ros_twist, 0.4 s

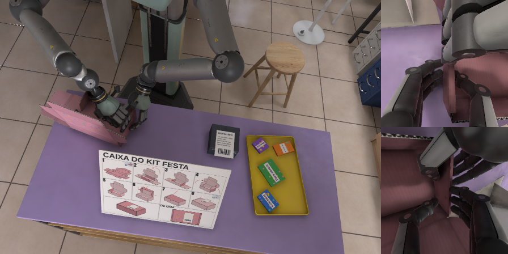R 534 138 905, 9 46 -88, -13 88 45, 22, tips 0 -21 145, 23 18 146, 0 19 147, -23 19 146. L 492 160 861, 66 -5 -75, 1 -100 7, 15, tips 0 22 145, 23 -10 147, 0 -10 147, -23 -11 147. Base. Camera 907 506 1899, -44 -10 -89, -41 91 10

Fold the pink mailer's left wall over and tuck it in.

right_twist: {linear: {x: -0.003, y: 0.007, z: 0.023}, angular: {x: 0.00, y: 0.00, z: 0.00}}
right_gripper: {position: 0.022}
right_thumb: {thumb_x: 0.000, thumb_y: 0.000, thumb_z: 0.000}
right_index: {index_x: 0.000, index_y: 0.003, index_z: 0.002}
right_middle: {middle_x: 0.000, middle_y: 0.000, middle_z: 0.000}
right_ring: {ring_x: 0.000, ring_y: 0.000, ring_z: 0.000}
left_twist: {linear: {x: 0.000, y: -0.006, z: -0.003}, angular: {x: 0.00, y: 0.00, z: 0.00}}
left_gripper: {position: 0.012}
left_thumb: {thumb_x: 0.000, thumb_y: 0.000, thumb_z: 0.000}
left_index: {index_x: 0.000, index_y: 0.004, index_z: -0.001}
left_middle: {middle_x: 0.000, middle_y: 0.002, middle_z: -0.002}
left_ring: {ring_x: 0.000, ring_y: 0.016, ring_z: -0.001}
cmd_vel: {linear: {x: 0.000, y: 0.000}, angular: {z: 0.000}}
